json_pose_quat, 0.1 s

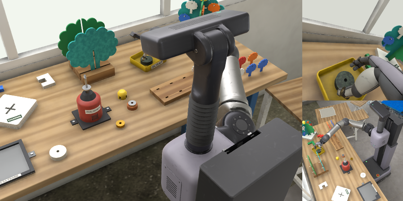R 686 -298 46, 34 21 -92, 53 -85 0, 58, tips 12 4 105, 20 74 105, 6 75 105, -8 34 55. Base. Camera -339 426 853, 61 -45 -65, -59 -81 0
{"arm": {"position": [0.686, -0.298, 0.046], "rotation": [0.055, -0.942, -0.268, -0.195], "gripper": 0.058, "thumb": [0.012, 0.004, 0.105], "index": [0.020, 0.074, 0.105], "middle": [0.006, 0.075, 0.105], "ring": [-0.008, 0.034, 0.055]}, "base": [0.000, 0.000, 0.000]}

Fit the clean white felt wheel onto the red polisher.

{"arm": {"position": [0.666, -0.273, 0.084], "rotation": [0.061, -0.935, -0.292, -0.193], "thumb": [0.012, 0.003, 0.105], "index": [0.020, 0.075, 0.105], "middle": [0.005, 0.074, 0.105], "ring": [-0.008, 0.033, 0.056]}}
